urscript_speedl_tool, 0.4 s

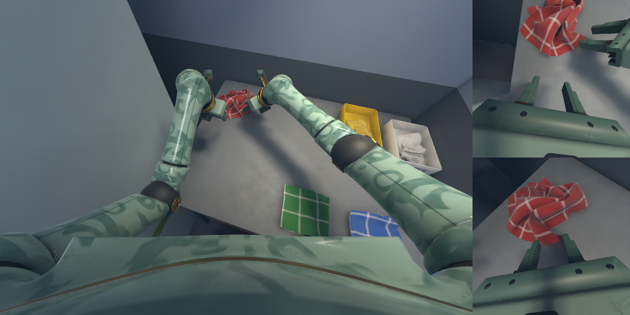R 61 496 543, -37 79 48, 79 0 61, 44. L -71 445 440, 19 88 43, 92 -1 -39, 46. Base. Head 0 60. Camera 1345, 0 87 50, 100 0 0

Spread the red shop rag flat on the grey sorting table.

speedl(in_tool([-0.007, -0.003, 0.088, -0.01, 0.01, 0.01]), a=5) # right
rq_move(153) # right
speedl(in_tool([0.000, 0.000, 0.000, 0.00, 0.00, 0.00]), a=5) # left
rq_move(150) # left
set_base([0.000, 0.000, 0.000])
set_head([0.00, 0.00])
